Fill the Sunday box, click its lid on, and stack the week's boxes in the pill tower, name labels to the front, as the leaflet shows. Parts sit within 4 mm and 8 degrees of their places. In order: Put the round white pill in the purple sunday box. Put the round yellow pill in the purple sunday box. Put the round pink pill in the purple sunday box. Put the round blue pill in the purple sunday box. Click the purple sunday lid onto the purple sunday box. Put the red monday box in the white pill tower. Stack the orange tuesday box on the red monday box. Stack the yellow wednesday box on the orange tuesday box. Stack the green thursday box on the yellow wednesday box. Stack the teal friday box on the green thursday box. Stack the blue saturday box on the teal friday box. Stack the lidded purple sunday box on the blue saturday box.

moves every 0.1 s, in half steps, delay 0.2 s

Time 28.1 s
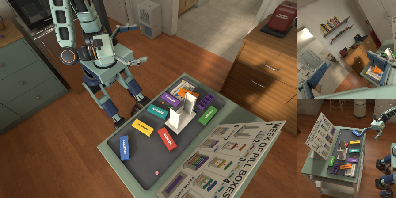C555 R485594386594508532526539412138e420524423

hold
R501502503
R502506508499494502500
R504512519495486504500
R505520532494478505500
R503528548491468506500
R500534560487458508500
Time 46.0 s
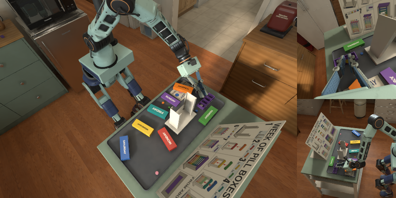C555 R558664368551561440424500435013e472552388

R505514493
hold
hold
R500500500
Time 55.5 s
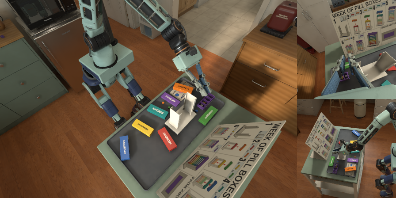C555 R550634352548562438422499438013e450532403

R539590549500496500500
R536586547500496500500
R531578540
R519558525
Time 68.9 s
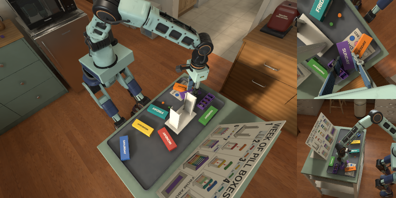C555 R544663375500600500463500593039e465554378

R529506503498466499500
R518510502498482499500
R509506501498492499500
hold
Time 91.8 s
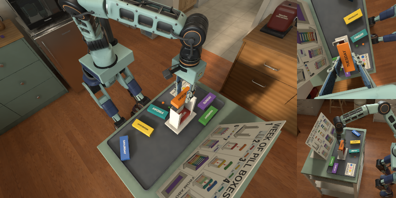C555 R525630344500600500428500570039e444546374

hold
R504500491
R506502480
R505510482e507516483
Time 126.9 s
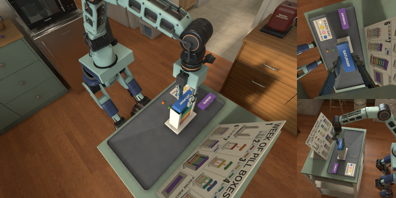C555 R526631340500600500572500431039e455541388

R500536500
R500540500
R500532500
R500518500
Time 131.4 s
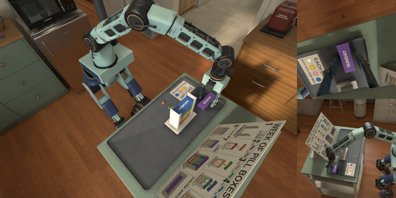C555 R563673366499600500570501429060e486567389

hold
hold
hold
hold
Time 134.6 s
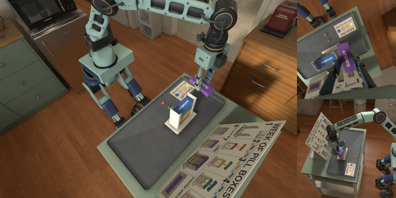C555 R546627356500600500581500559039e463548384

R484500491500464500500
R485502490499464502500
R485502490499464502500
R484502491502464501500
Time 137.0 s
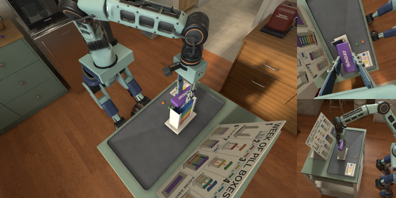C555 R526629345500600500434500575039e443547372

hold
hold
hold
R505502489500498500500
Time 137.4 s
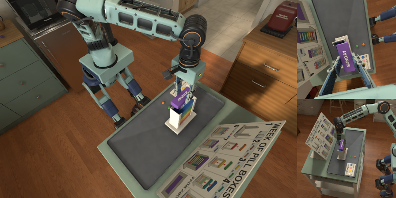C555 R525630344500600500428500570039e442548371

R507508478
R508516481
R504520491
R501520498
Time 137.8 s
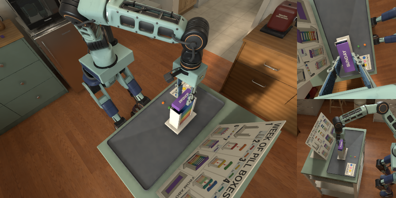C555 R526632341500600500428500569039e443549370

R500522500
R500520500
R500516500
hold
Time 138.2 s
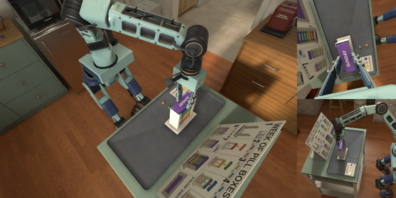C555 R527636341500600500428500569039e444551369

R500504500
R500502500
hold
R500502500499500502514
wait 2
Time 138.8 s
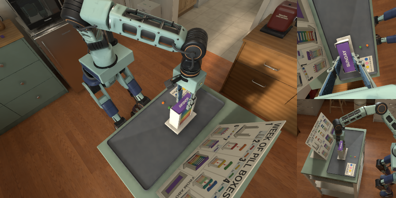C555 R527637341501600500428500569039e444551368

hold
R500498500
R500488500
R500474500
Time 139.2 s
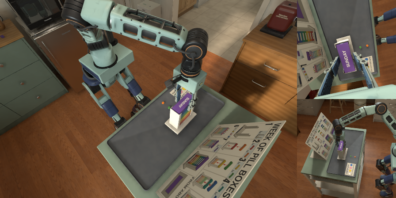C555 R527638341500600500428500569053e445552368

R499462502498498499500
R499458502497494498500
R496466502493488495500e482482512
R496478502487482494500e473478515
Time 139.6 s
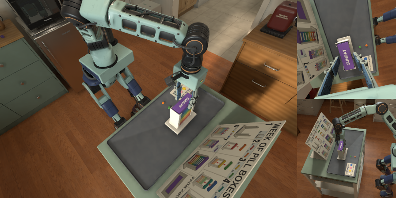C555 R527632341500600499427501568053e444549371

R493484503481478492500
R494484505478476493500
R493484507478476493500
R494486505478474493500
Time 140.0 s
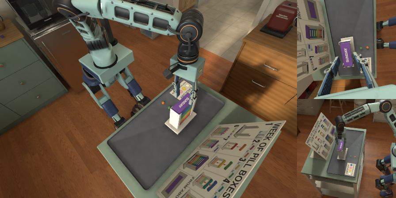C555 R525627341506599488418512557053e437543376

R492484504477474494500
R493484503476474496500
R494484505476476496500
R494486505476476496500
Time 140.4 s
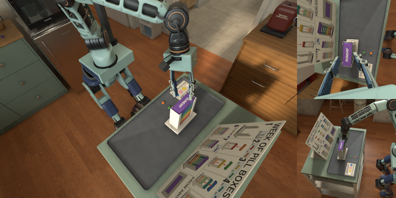C555 R524624342514596476411523539053e432537383

R492486504475476497500
R492484504476478500500
R494484505476480500500e487480551
R495488504478482500500
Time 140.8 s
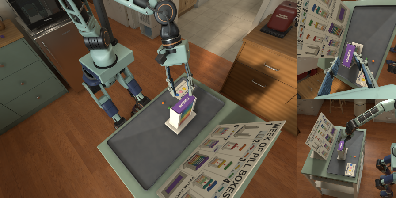C555 R523621343523590462406531517053e427531394

R496492502484486501500
R498494503490492500500
hold
R498500499499500502500
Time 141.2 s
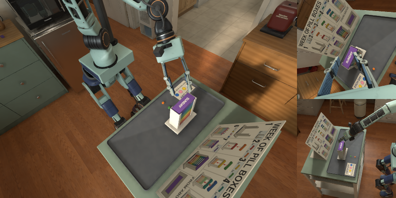C555 R521618344528583451405532499053e424527404

hold
hold
hold
hold
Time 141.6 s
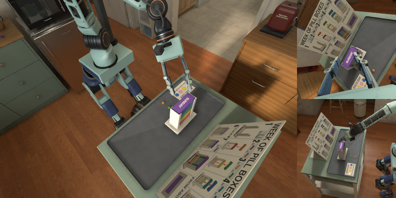C555 R521618344528582450405531497053e425527406

hold
hold
hold
hold
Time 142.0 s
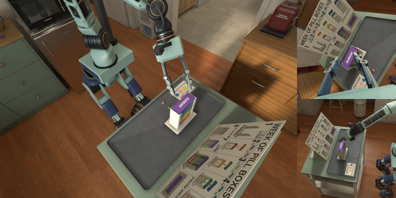C555 R521618344528582450405531498053e425527406

hold
hold
hold
hold
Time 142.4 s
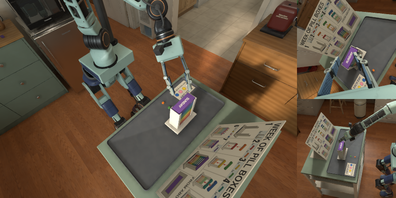C555 R521618344528582450405531498053e425527406

done
